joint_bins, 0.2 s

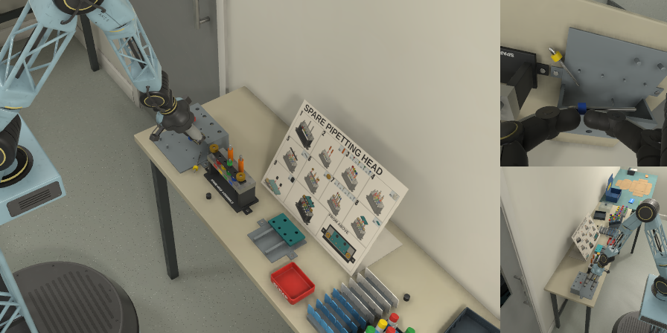R joints 28 30 23 137 22 -7 -134, 603 -34 97, 40 8 -91, -19 98 0, 3, tips 0 -16 158, 30 110 169, 0 10 160, -30 107 171. Torso joints 519. Base. Camera -86 -1351 1509, 39 57 -72, 82 -57 0

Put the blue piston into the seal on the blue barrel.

111 119 112 123 135 142 131 0 128 129 128 128 128 128 128 127 127 128 128 128 128 128 128 128
